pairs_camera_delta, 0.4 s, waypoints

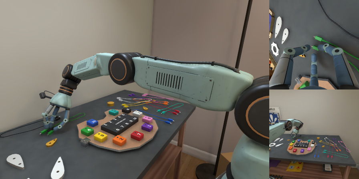R -363 160 680, -29 93 -22, 39 33 86, 25, tips 0 -20 146, 18 10 147, -18 10 146. Base. Camera 1143, 3 -96 -27

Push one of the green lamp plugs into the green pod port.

position x=-3 y=+17 z=+1 rotation rx=+1.4 ry=-1.1 rz=-1.0 grip=+1 thumb thumb_x=+0 thumb_y=+0 thumb_z=+0 index index_x=+0 index_y=+0 index_z=+0 middle middle_x=+0 middle_y=+1 middle_z=+0 | base forward=+0 left=+0 turn_left=+0.0
